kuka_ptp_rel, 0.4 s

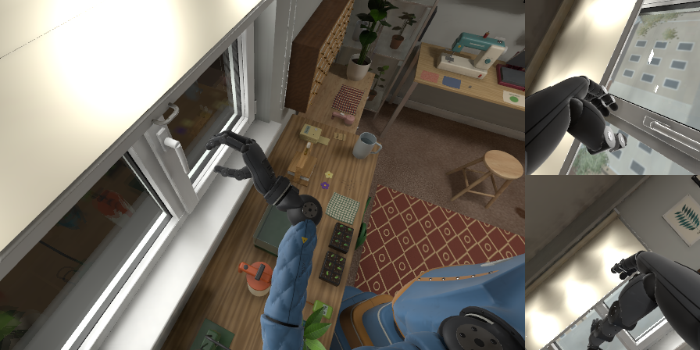R joints 86 42 -27 112 -91 48 -88, 383 -99 1861, -13 99 0, 94 12 31, 96, tips 17 -13 122, 29 106 124, 6 107 125, -18 107 121. L joints 62 81 -48 117 -10 -67 46, 527 554 1635, 55 80 -24, -58 15 -80, 42, tips 16 -17 124, 26 -75 125, 6 -75 124, -15 -76 121. Torso joints 703. Camera 182 591 2075, 51 -21 -84, -35 -94 2

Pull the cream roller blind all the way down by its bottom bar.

L: PTP_REL {A1 4.37, A2 -1.62, A3 3.92, A4 -1.76, A5 1.61, A6 -2.08, A7 8.87}
L: GRIP(41.6)
